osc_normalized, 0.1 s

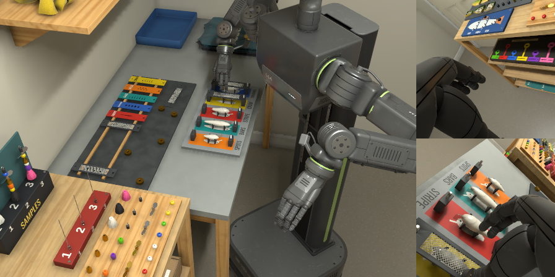R 97 -354 923, -2 5 -100, 71 71 2, 49, tips 13 9 105, 20 70 106, 5 70 106, -8 34 55, -18 33 50. L 380 389 1112, 0 0 -100, -99 -17 0, 81, tips 13 10 103, 18 -89 104, 3 -90 105, -11 -90 102, -24 -88 86. Base. Camera 882 887 1963, -36 -65 -67, -86 51 -2

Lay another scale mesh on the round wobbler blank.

[0.000, 0.000, 0.000, 0.000, 0.000, 0.000, -0.22, 0.000, 0.000, 0.000, 0.000, 0.000, 0.000, 0.000, 0.000, 0.000, 0.000, 0.000, 0.000, 0.000, 0.000, 0.000, 0.000, 0.000, 0.000, 0.000, 0.000, 0.000, -1.00, 0.000, 0.000, 0.000, 0.000, 0.000, 0.000, 0.000, 0.000, 0.000, 0.000, 0.000, 0.000, 0.000, 0.000, 0.000, 0.000, 0.000, 0.008]
